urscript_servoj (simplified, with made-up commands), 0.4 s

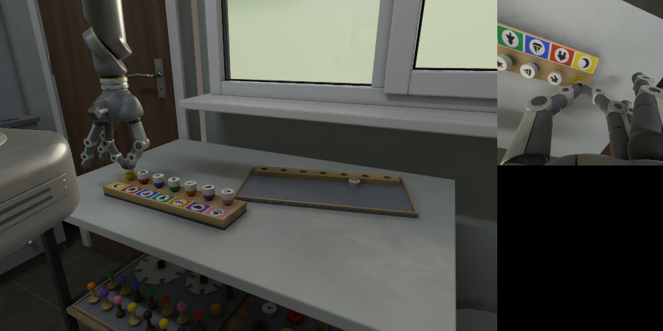R joints 2 41 25 107 -38 44 -63, 559 162 79, 0 0 -100, -2 100 0, 0, tips 0 -11 175, 30 99 175, 0 10 178, -30 95 176. Torso joints 768. Base. Camera -116 -360 351, 90 27 -35, 28 -96 -2
servoj([0.0368, 0.7084, 0.4382, 1.8761, -0.6686, 0.7673, -1.1052])
rq_move(255)
set_thumb([0.000, -0.011, 0.175])
set_index([0.030, 0.099, 0.175])
set_middle([0.000, 0.010, 0.178])
set_ring([-0.030, 0.095, 0.176])
set_torso([0.768])
set_base([0.000, 0.000, 0.0000])

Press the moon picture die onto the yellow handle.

servoj([0.0207, 0.7547, 0.4158, 1.8635, -0.6811, 0.7305, -1.0810])
set_thumb([0.000, 0.020, 0.156])
set_middle([0.000, -0.037, 0.142])
